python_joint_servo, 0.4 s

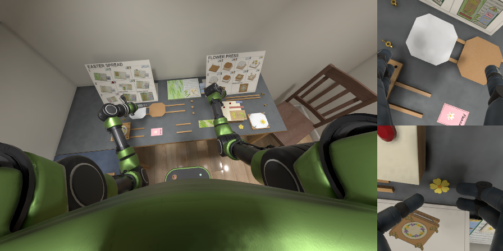R joints -4 19 75 -44 -76 -88, 653 -267 38, 26 -4 -96, -19 98 -9, 40, tips 0 -29 129, 12 28 131, -12 28 131. L joints 21 0 111 45 -85 85, 559 309 131, 47 9 -88, 33 -94 8, 126, tips 0 75 145, 12 -74 147, -12 -74 147. Torso joints 668. Base. Camera 94 -5 851, 41 -4 -91, -9 -100 0
right.servo_j([-0.063, 0.323, 1.304, -0.772, -1.322, -1.541])
right.gripper.move(0.040)
right.move_thumb(0.000, -0.029, 0.129)
right.move_index(0.012, 0.028, 0.131)
right.move_middle(-0.012, 0.028, 0.131)
left.servo_j([0.369, 0.006, 1.933, 0.788, -1.475, 1.491])
left.gripper.move(0.126)
left.move_thumb(0.000, 0.075, 0.145)
left.move_index(0.012, -0.074, 0.147)
left.move_middle(-0.012, -0.074, 0.147)
torso.move(0.668)
base.move(0.000, 0.000, 0.000)

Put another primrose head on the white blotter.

right.servo_j([-0.043, 0.599, 0.842, -0.714, -1.417, -1.530])
right.move_thumb(0.000, -0.029, 0.130)
left.servo_j([0.369, 0.005, 1.935, 0.789, -1.476, 1.491])
